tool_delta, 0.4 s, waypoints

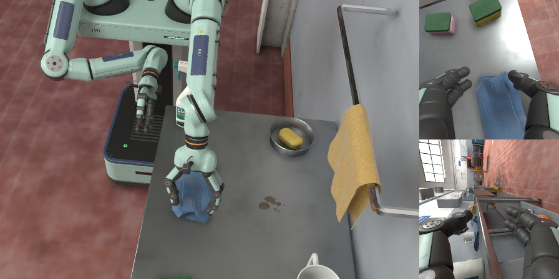R -179 1157 1046, -9 21 -97, 2 98 21, 70, tips 0 -47 176, 15 45 178, -15 45 178. L 9 1064 661, -2 90 -44, -97 10 23, 79, tips 0 52 177, 15 -50 179, -15 -50 178. Camera 2033, 4 77 64, 100 -5 0

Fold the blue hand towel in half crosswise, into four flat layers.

R500500500500500500501t500499500m500500500 L504492467499499508501t500501500i500500500m500500500
